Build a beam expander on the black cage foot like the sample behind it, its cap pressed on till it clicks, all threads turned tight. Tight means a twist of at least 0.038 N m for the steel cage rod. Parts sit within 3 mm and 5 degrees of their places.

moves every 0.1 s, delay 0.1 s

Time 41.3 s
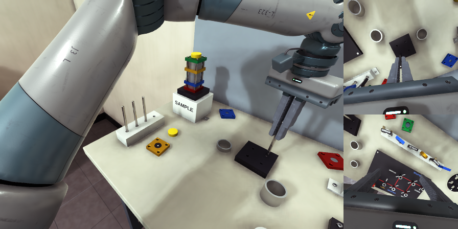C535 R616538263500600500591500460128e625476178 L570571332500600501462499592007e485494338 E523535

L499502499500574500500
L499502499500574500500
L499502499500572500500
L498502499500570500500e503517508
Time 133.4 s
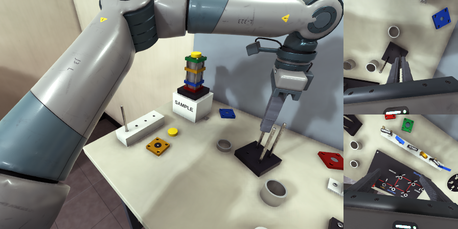C535 R616538263500600500591500460128e625476178 L566570340500600500551500586007e481503346 E523535

L498502499500574500500
L498502499500574500500
L498502499500573500500e503520508
L498502499500573500500
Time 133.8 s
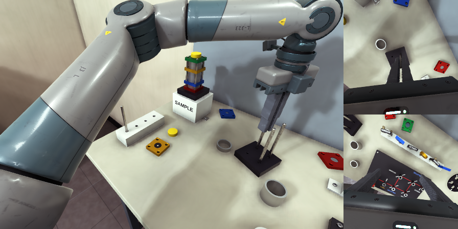C535 R616538263500600500591500460128e625476178 L566571340500600500598500521007e481510349 E523535

L499502499501574500500
L499502499501570500500
L499502499500551500500
L499502499500529499500
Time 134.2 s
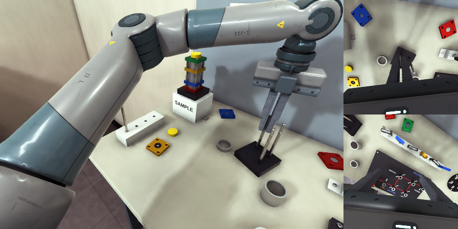C535 R616538263500600500591500460128e625476178 L566571340500600500587500451007e482515351 E523535

hold
hold
hold
hold
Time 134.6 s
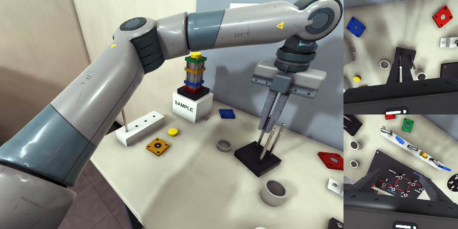C535 R616538263500600500591500460128e625476178 L566571340500600500573500431007e483517352 E523535

L498501499500481499510e500494498
L498501499500463499500
L498500499500448499500
L498500499500443500500
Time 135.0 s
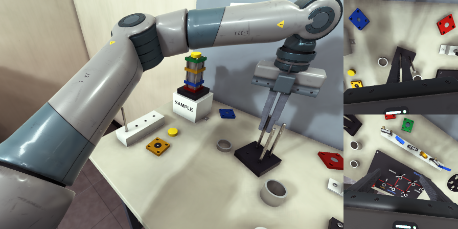C535 R616538263500600500591500460128e625476178 L566571340500600500587500450007e482515351 E523535

L499499499500442500500
L499499500500441500500
L499498500500441499500e498484494
L499499499500444499500
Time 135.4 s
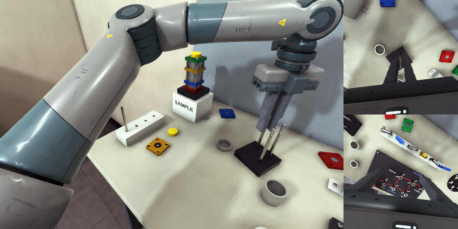C535 R616537263500600500591500460128e625476178 L566571340499600500600501505017e482511350 E523535

L498498500500460499500
L498499499500478500500
hold
hold
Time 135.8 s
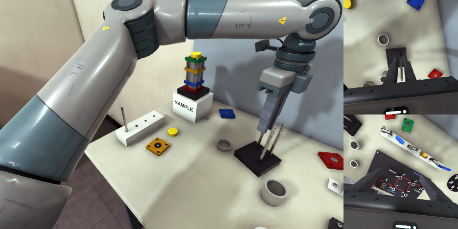C535 R616538263500600500591500460128e625476178 L566571340500600500584500554017e481507348 E523535

hold
L499499499500500500483
hold
hold
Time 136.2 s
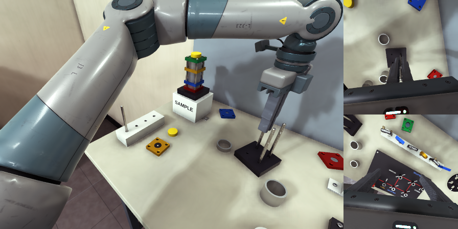C535 R616538263500600500591500460128e625476178 L566571340500600500584500555007e481507348 E523535

hold
L499499499500503499500
L499500499500517499500
L499501499500533499500
L499502499500545500500
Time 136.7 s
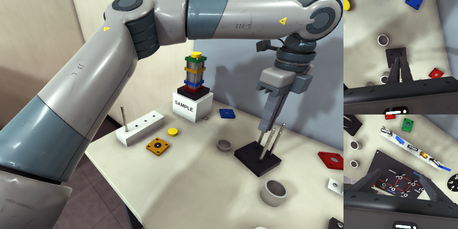C535 R616538263500600500591500460128e625476178 L566571340500600500589500547007e481508348 E523535

L499502500500551500500
L499503500500553500500
L499503500500551500500e501514505
L499503500500537499500
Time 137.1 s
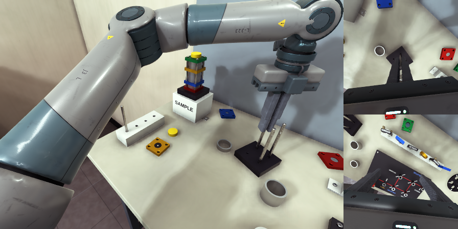C535 R616538263500600500591500460128e625476178 L566571340500600500600500500007e482512350 E523535

hold
hold
hold
hold
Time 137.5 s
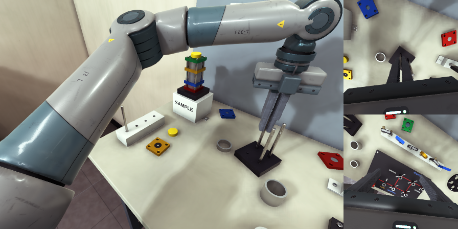C535 R616538263500600500591500460128e625476178 L566571340500600500595500468007e482514351 E523535

hold
L499503500500523500500
L499503500501545500500
L498503500501563500500
L498503500500569500500
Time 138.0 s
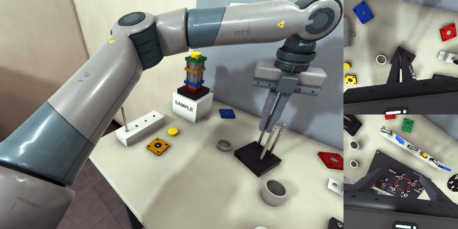C535 R616538263500600500591500460128e625476178 L566571340500600500590500457007e482515351 E523535

L498503500500572500500e501517505
L498503500500569500500
L498503500500550499500
L498503500500528500500
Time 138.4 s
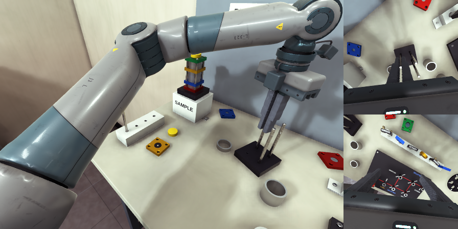C535 R616538263500600500591500460128e625476178 L566571340500600500526500403008e483520352 E523535

hold
hold
hold
hold
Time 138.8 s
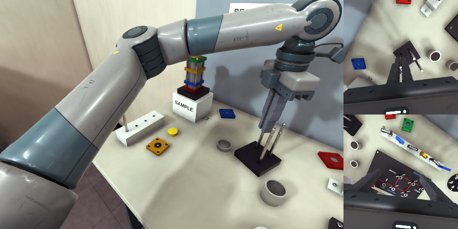C535 R616538263500600500591500460128e625476178 L566571340500600500502500400007e483521353 E523535

L498502500500477500510
L498501500500454500500
L499499500500435500500e498486496
L499496499500429500500
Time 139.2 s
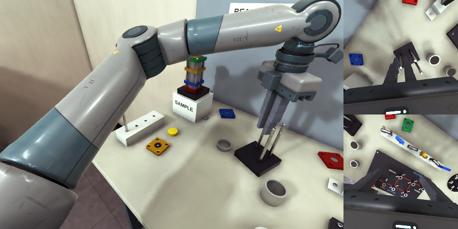C535 R616538263500600500591500460128e625476178 L566572340500600500522500402017e483521353 E523535

L499496499500427500500
L499497499500427499500
L499499499500427499500e497484495
L498499500500427499500
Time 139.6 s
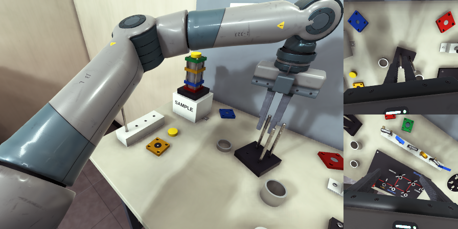C535 R616538263500600500591500460128e625476178 L566571340500600500586500449017e482515351 E523535

L498499499499427500500
L499498499499427499500e497483493
L499499499499426500500
L499499500500426500500
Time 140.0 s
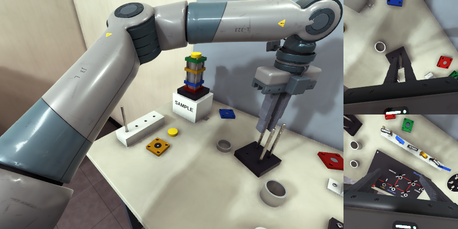C535 R616538263500600500591500460128e625476178 L566571340500600500596500529017e481510349 E523535

L499499500500426500500
L499499500500427499500e499479489
L499499500500427499500
L498499499500427499500
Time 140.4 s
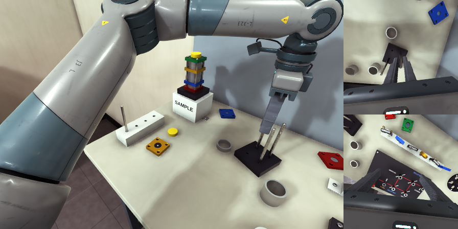C535 R616538263500600500591500460128e625476178 L566571340500600500543500590017e481503346 E523535

L498499499500427500500
L498499499500430500500e503479486
L499499500500450500500
L499499500500472500500
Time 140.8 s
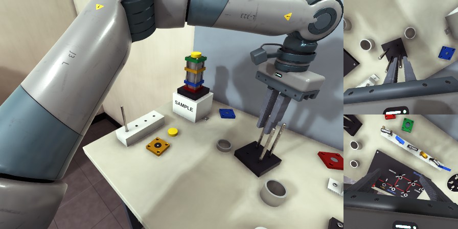C535 R616538263500600500591500460128e625476178 L566571340500600500463500593017e481496342 E523535

hold
hold
hold
L499499499500500499483
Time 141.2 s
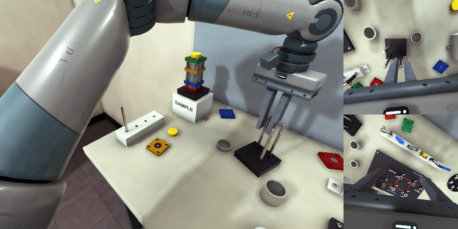C535 R616538263500600500591500460128e625476178 L566571340500600500441500581017e481494340 E523535

hold
hold
hold
L498499499500503500500
L498500499500519500500
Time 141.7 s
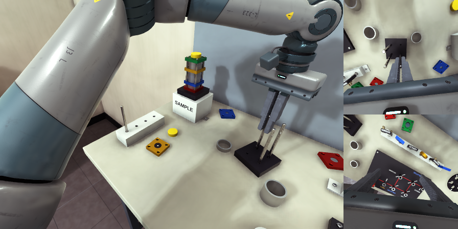C535 R616538263500600500591500460128e625476178 L566571340500600500441500581007e481494340 E523535

L498500499500538500500
L498501500500553500500
L499502500500559500500e500521512
L499502500500561500500
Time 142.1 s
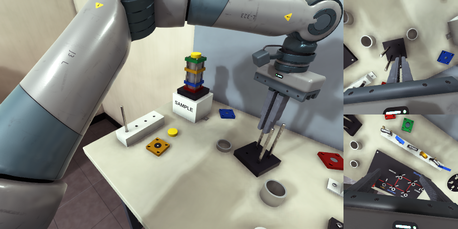C535 R616538263500600500591500460128e625476178 L566571340500600500470500595007e480497342 E523535

L499503500500559500500
L498503500500543500500
hold
hold
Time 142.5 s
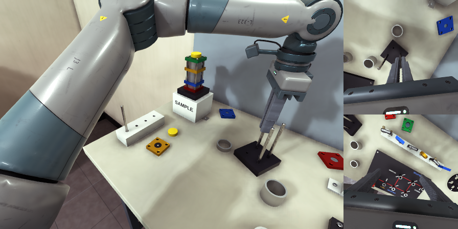C535 R616538263500600500591500460128e625476178 L566571340500600500533500594007e481503346 E523535

L499502500500503500500
hold
hold
hold
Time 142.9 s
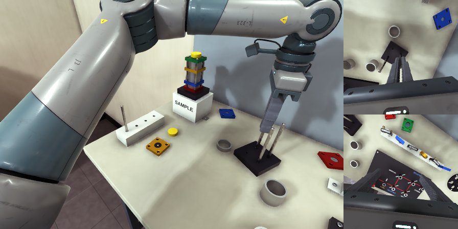C535 R616538263500600500591500460128e625476178 L566571340500600500540500591007e481504346 E523535

L499502500500523500500
L498503500501546500500e502513506
L498503500501564500500
L498503500501570500500
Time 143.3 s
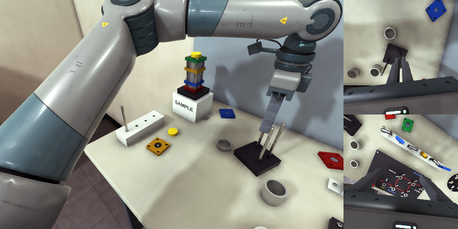C535 R616538263500600500591500460128e625476178 L566571340500600500565500576007e481505347 E523535

L499503500500572500500
L499503500500569500500e504519507
L499503499500551500500
hold
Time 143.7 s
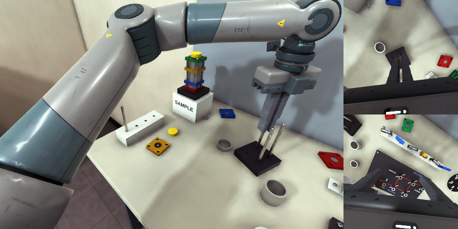C535 R616537263500600500591500460128e625476178 L566571340500600500600500508008e481511350 E523535

L499502499
hold
hold
hold
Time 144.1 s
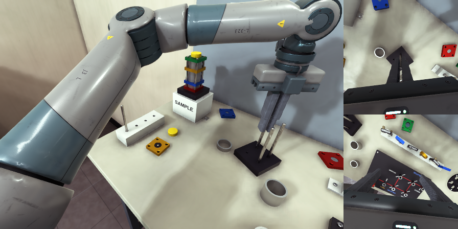C535 R616537263500600500591500460128e625476178 L566571340500600500600500492007e482512350 E523535

L499502499500524500500
L499502499501547500500
L499503499501564500500
L499503499500570499500e503517506
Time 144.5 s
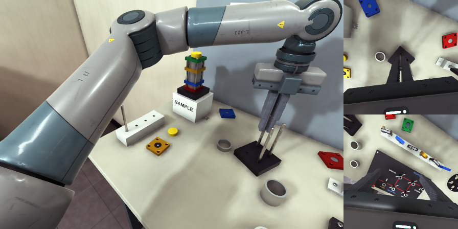C535 R616537263500600500591500460128e625476178 L566571340500600500593500463007e482514351 E523535

L499503499500572500500
L498503499500570500500
L499502500500551500500
L499502500500529500500
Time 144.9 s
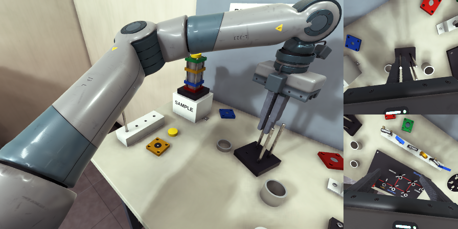C535 R616538263500600500591500460128e625476178 L566572340500600500548500412008e483519352 E523535

hold
hold
hold
hold
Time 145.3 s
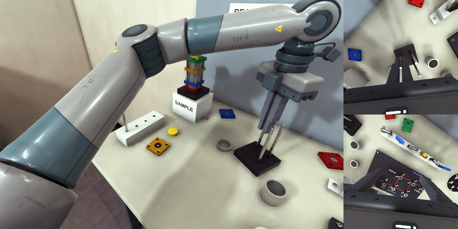C535 R616538263500600500591500460128e625476178 L566572340500600500524500403007e483521353 E523535

L498501499500477500510
L498500499500454500500
L498499499500435500500e498486496
L499497499500429500500
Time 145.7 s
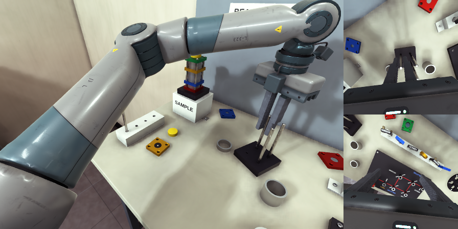C535 R616538263500600500591500460128e625476178 L566572340500600500551500414017e483520352 E523535

L499496499500427499500
L499498499500427499500
L499498500500427499500e497483494
L499499500499427500500
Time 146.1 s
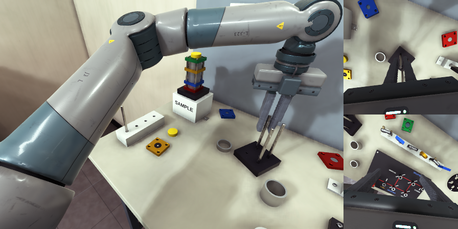C535 R616538263500600500591500460128e625476178 L566571340500600501598500479017e482515351 E523535

L499498500499427500500
L498499499499426500500e499482492
L499499500500426499500
L498499499500426499500
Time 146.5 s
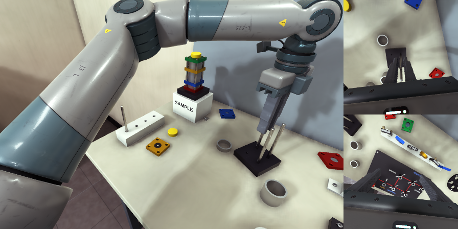C535 R616538263500600500591500460128e625476178 L566571340500600500581501559017e481509348 E523535

L499499499500427499500
L499499499500427500500e501480488
L499499499500427500500
L499499500500427500500
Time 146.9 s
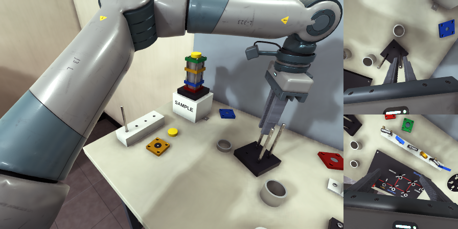C535 R616538263500600500591500460128e625476178 L566571340500600500511500599017e481502345 E523535

L499499500500427499500e502478485
L498499500500430499500
L498499500500449500500
hold
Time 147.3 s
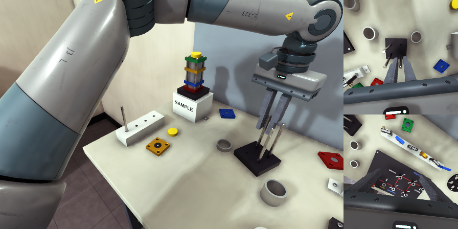C535 R616538263500600500591500460128e625476178 L566571340500600500436500577017e481494340 E523535

L499499499
hold
hold
L498499499500500499483
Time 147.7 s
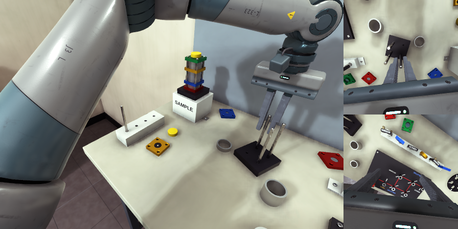C535 R616538263500600500591500460128e625476178 L566571340500600500425500566017e481492339 E523535

hold
hold
L499499500500500500500
L499499500500503500500
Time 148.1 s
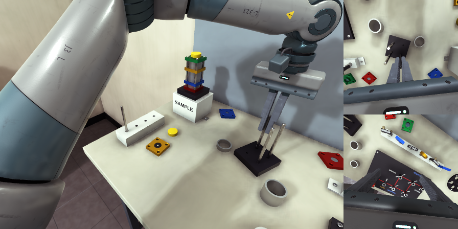C535 R616538263500600500591500460128e625476178 L566571340500600500425500566007e481492339 E523535

L499500500500519500500
L499501500500538500500
L499502500500553500500
L499502500500559500500e500520513
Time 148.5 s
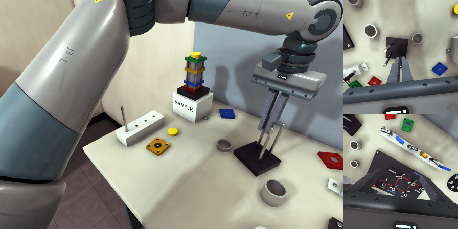C535 R616538263500600500591500460128e625476178 L566571340500600500443500582007e481494340 E523535

L498503499500561500500
L498503499500559500500
L498503499500543500500
hold
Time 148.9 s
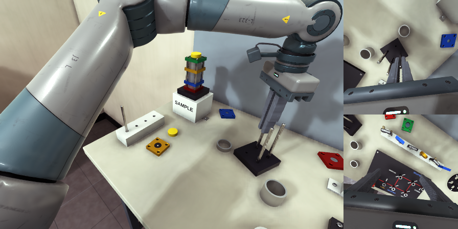C535 R616538263500600500591500460128e625476178 L566571340500600500498500600007e481500344 E523535

hold
L499503499500503500500
hold
hold
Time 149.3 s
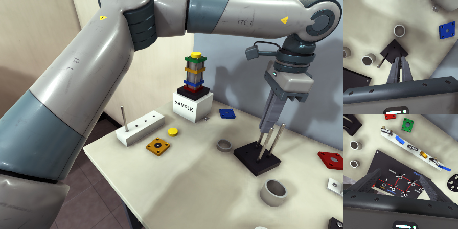C535 R616538263500600500591500460128e625476178 L566572340500600500518500598007e481502345 E523535

L499503499500523500500
L499503499500546500500e502514507
L498503499500564500500
L498503499500571500500
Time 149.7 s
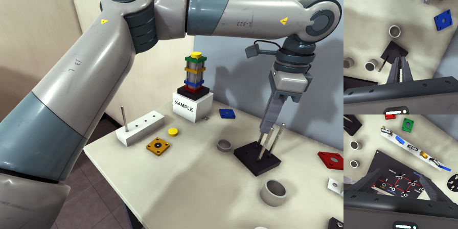C535 R616538263500600500591500460128e625476178 L566572340500600500546500589007e481504346 E523535

L498503500501573500500
L499503499501570500500
L499503499501551500500e503514505
hold
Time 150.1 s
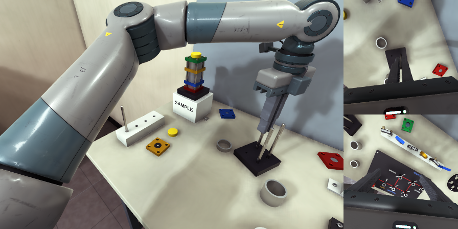C535 R616538263500600500591500460128e625476178 L566572340500600500592500538008e481510349 E523535

hold
L499502499500504500500
hold
hold
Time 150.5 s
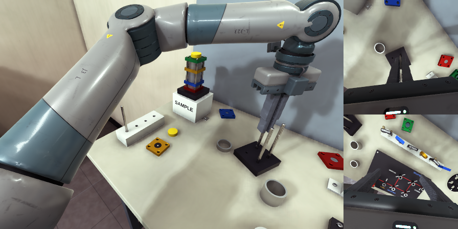C535 R616538263500600500591500460128e625476178 L566572340500600500599500515007e481512350 E523535

hold
L499503499500523500500
L499503499500546500500
L499503499500564500500
L498503499500571500500e503516505
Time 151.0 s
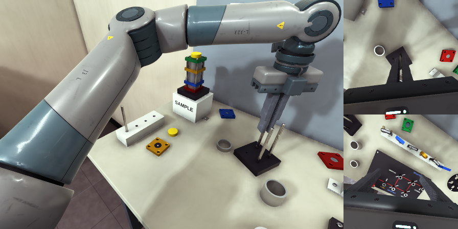C535 R616538263500600500591500460128e625476178 L566572340500600500600500503007e482513350 E523535

L498503499500573500500
L498503499500570500500
L498503499500551500500
hold
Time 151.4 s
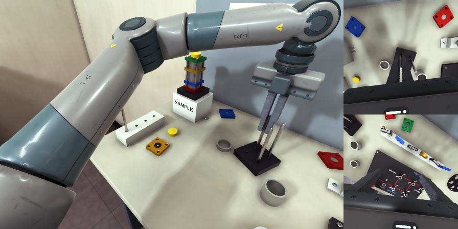C535 R616538263500600500591500460128e625476178 L566572340500600500573500432008e482518352 E523535

hold
hold
hold
L498502499500501500500
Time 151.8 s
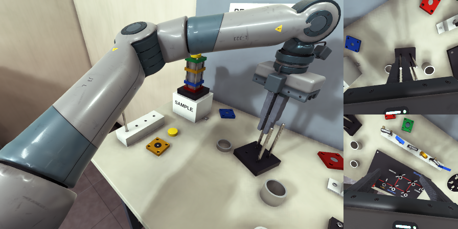C535 R616538263500600500591500460128e625476178 L566572340500600500546500411007e483519352 E523535

hold
L498502499500501500513
hold
hold
hold
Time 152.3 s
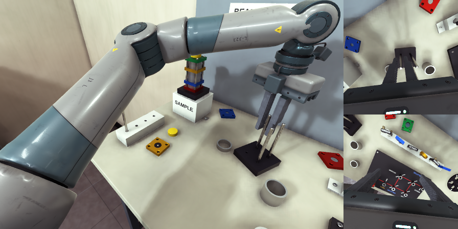C535 R616538263500600500591500460128e625476178 L566573340500600500545500411020e483520352 E523535

L499492499500499500500
L499480499500498500500
L499462499500497500500
L498446499500496499500e502463485
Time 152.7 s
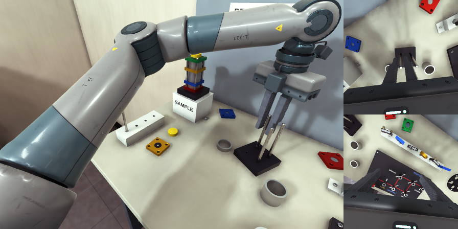C535 R616537262500600500591500460128e625476178 L566571340500600500546500411020e483519352 E523535

L489441501500495499500e492456484
L473447503500494500500e477460489
L455461506500494500503e460472499
L441478509500494500500e443477504
